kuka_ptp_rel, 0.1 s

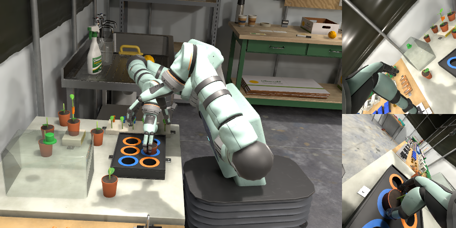R joints 119 54 -71 133 104 -67 58, 379 38 55, 0 -1 -100, 29 96 -1, 40, tips 13 10 105, 18 63 105, 3 62 105. L joints 158 106 -79 119 153 -128 94, 410 304 277, 0 0 -100, -100 0 0, 81, tips 13 10 103, 18 -89 104, 3 -90 105. Torso joints 87. Base. Camera 496 1231 704, -14 -91 -40, -99 12 7

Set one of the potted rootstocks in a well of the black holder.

R: GRIP(40.7)
R: SET_thumb({thumb_x -0.7, thumb_y -13.2, thumb_z 1.2})
R: SET_index({index_x 0.3, index_y 8.0, index_z 1.2})
R: SET_middle({middle_x -0.2, middle_y 6.2, middle_z 1.3})
